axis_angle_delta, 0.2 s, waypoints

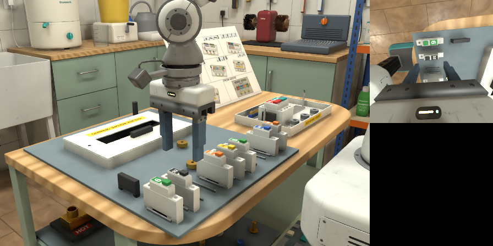R 373 241 118, 0 -1 -100, 100 0 0, 62. Base. Camera -10 674 373, 62 -71 -34, -76 -65 -1

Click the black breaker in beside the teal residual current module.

position: 0.0 0.9 -0.8; rotation: 0.96 0.28 0.00 0.5
base: -0.1 0.0 0.1
